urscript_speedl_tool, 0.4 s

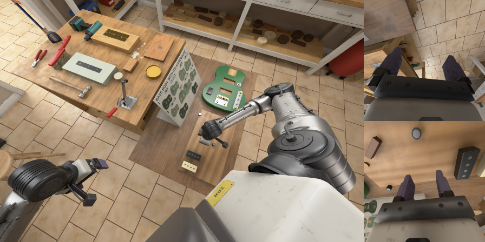R 136 708 151, 0 100 1, -39 1 -92, 50. L -338 493 -31, 0 100 0, -75 0 -66, 94. Base. Camera 808, 0 94 34, 100 0 0

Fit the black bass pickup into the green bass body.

speedl(in_tool([-0.044, 0.228, 0.022, 0.00, 0.00, 0.00]), a=5) # right
rq_move(120) # right
speedl(in_tool([0.000, 0.000, 0.000, 0.00, 0.00, 0.00]), a=5) # left
rq_move(0) # left
set_base([0.000, 0.000, 0.000])
